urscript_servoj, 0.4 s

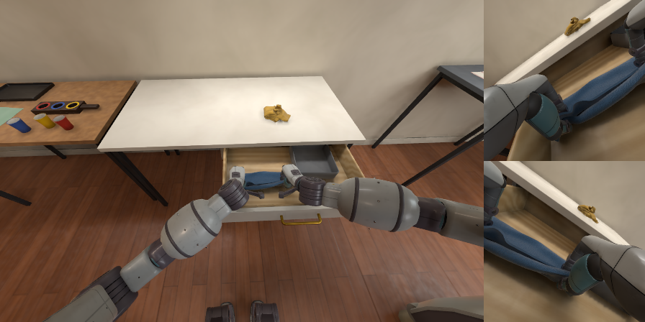R joints 61 61 -80 119 0 -57 85, 595 -234 33, 17 1 -99, 99 1 17, 2, tips 23 42 155, 29 65 155, 5 63 154. L joints 36 22 -50 114 -14 -76 56, 594 -10 35, 17 -1 -99, -99 -1 -17, 4, tips 20 -34 154, 29 -59 154, 8 -59 153. Torso joints 478. Base. Camera 191 -4 748, 60 -3 -80, -5 -100 0
servoj([1.0702, 1.0566, -1.4016, 2.0719, -0.0057, -0.9983, 1.4891]) # right
rq_move(251) # right
set_thumb([0.023, 0.042, 0.155]) # right
set_index([0.029, 0.065, 0.155]) # right
set_middle([0.005, 0.063, 0.154]) # right
servoj([0.6316, 0.3842, -0.8798, 1.9840, -0.2377, -1.3341, 0.9842]) # left
rq_move(246) # left
set_thumb([0.020, -0.034, 0.154]) # left
set_index([0.029, -0.059, 0.154]) # left
set_middle([0.008, -0.059, 0.153]) # left
set_torso([0.478])
set_base([0.000, 0.000, 0.0000])

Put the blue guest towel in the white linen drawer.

servoj([1.0647, 1.0600, -1.4015, 2.0775, -0.0101, -0.9999, 1.4906]) # right
rq_move(255) # right
set_thumb([0.023, 0.058, 0.147]) # right
set_index([0.030, 0.064, 0.152]) # right
set_middle([0.006, 0.069, 0.153]) # right
servoj([0.6270, 0.3853, -0.8803, 1.9909, -0.2408, -1.3384, 0.9839]) # left
rq_move(255) # left
set_thumb([0.023, -0.052, 0.148]) # left
set_index([0.030, -0.061, 0.152]) # left
set_middle([0.007, -0.068, 0.153]) # left
set_base([0.000, 0.000, 0.0002])
